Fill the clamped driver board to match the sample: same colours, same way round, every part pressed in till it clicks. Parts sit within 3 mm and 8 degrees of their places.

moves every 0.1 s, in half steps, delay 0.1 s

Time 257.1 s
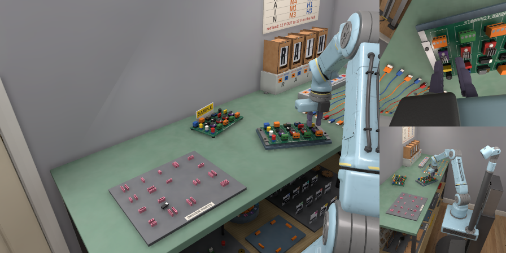C529 R602635483499600500400499494021e595544413

hold
hold
hold
hold
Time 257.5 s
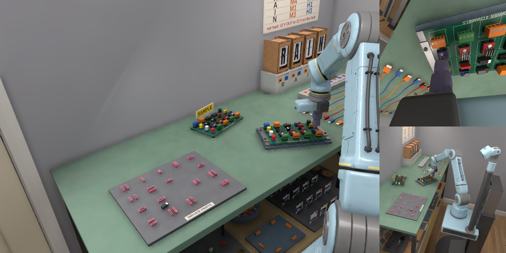C529 R601636484499600500400499494000e594544413

hold
R500508500500500498500e506502501
R500514500
R500516500
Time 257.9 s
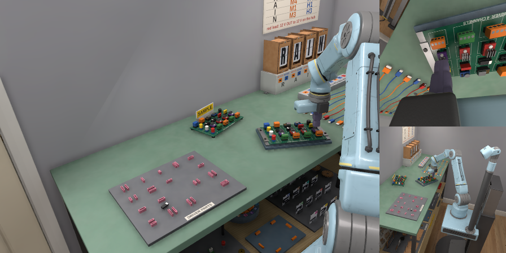C529 R601637483500600500400500494000e595544413

R498516500
R500520500
R500528500
hold
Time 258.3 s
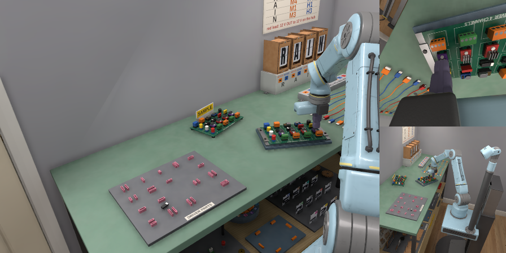C529 R601638484500600501400500494000e595544413

hold
R498516500
R498504500
R498492500
R498482500
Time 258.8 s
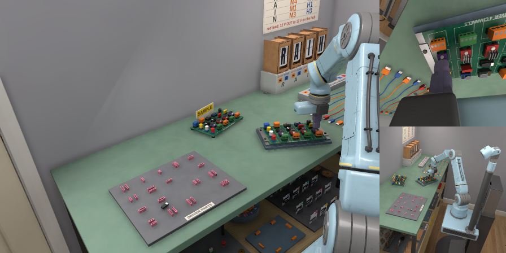C529 R601638484500600500400500494000e595544413

R500482500
hold
hold
hold
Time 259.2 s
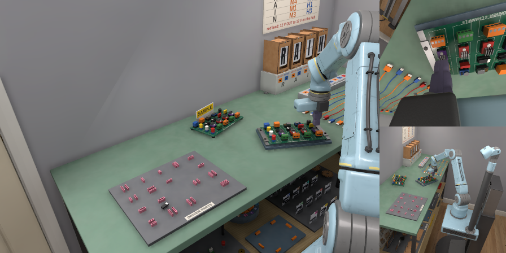C529 R601635483500600500400500494000e594543412

R500486500
R495470495500498500527
R471458481500490500500
R445456466498480500500e479468460
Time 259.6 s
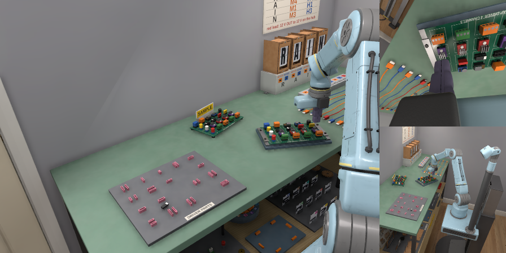C529 R600631483500600500400500493003e594542411

R425466452498462500500e477466455
R420482447496446499500e475470457
R420492449494436499500e476476465
R423496452494430499500e479482470
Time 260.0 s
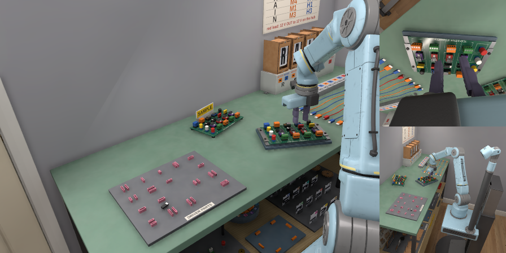C529 R584624472501600499408500461027e588535402

R429498453496430497500e480484472
R427500453496430497500
R427502455496432497500
R427502455496432497500
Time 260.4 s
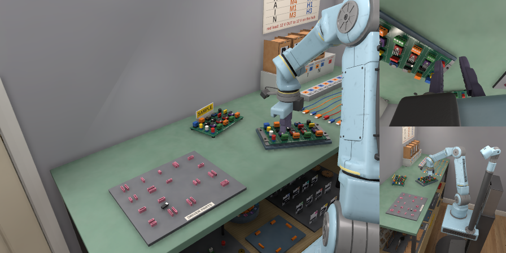C529 R568624461504600497441500419027e584531395

R427500453496432497500
R425500452498430498500
R429500455499432496500e483490481
R427500455499432496500e485492483
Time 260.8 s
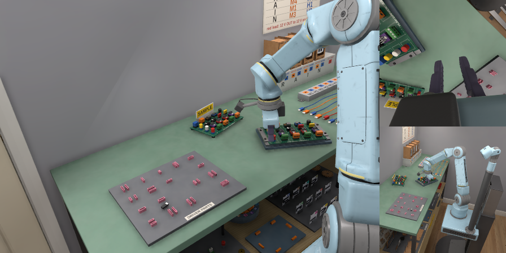C529 R552624451507600500490500400027e578528390

R427500453499432496500e482494485
R427500453501432496500
R427500453501432496500
R427500455500432498500
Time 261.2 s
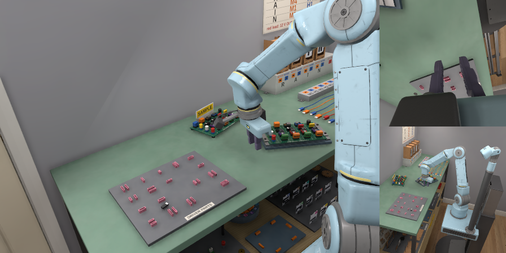C529 R536624441510599505541500409027e574527386

R427500455500430498500
R425500452502430498500
R427500453502432498500e486500500
R429500453502432498500e487502506
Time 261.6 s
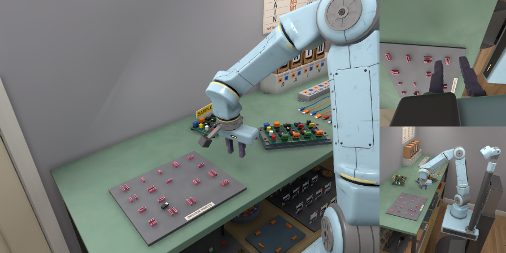C529 R520624430508599511582500442027e570526384

R427502455504432499500e484504509
R427502455504432499500
R427500453504430499500
R427500453504432501500
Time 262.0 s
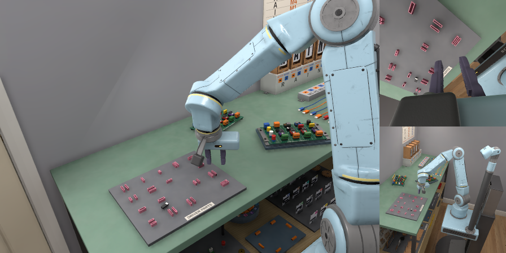C529 R506624421502599516599500485027e566527386

R425502452502432500500
R427504455502432500500e478516535
R423506452504432503500e471520540
R423512450504436503500e461524540
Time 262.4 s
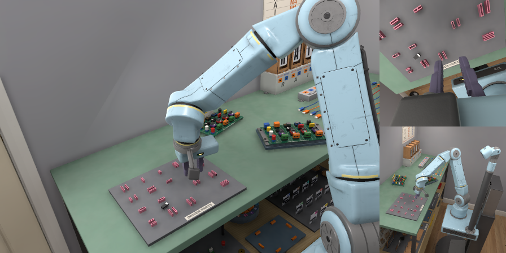C529 R488625409492598517590500543027e561529391

R425526452502448502500
R434538458502464502500
R458538472502480500500
R480528486500492500500
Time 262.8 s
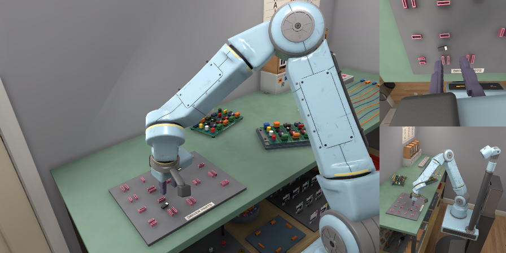C529 R474630400486598515571500570027e550535399

R494516497
hold
hold
hold
hold
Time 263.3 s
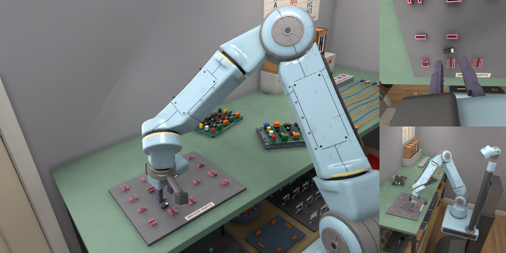C529 R472634398485598514569500572027e546537400

R497514504
R495528505
R495532505
R497530504
